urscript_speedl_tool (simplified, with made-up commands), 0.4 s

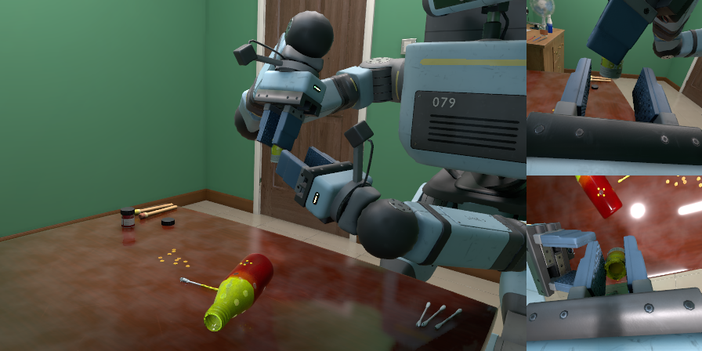R 22 100 696, -28 91 -29, -71 0 70, 23. L 58 131 671, -61 -34 71, 76 0 65, 47. Camera 326, 1 22 98, 100 -3 0

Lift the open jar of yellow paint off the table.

right: speedl(in_tool([-0.004, -0.011, -0.006, 0.00, 0.00, 0.00]), a=5)
right: rq_move(204)
left: speedl(in_tool([-0.003, 0.000, 0.010, 0.00, 0.00, 0.00]), a=5)
left: rq_move(128)
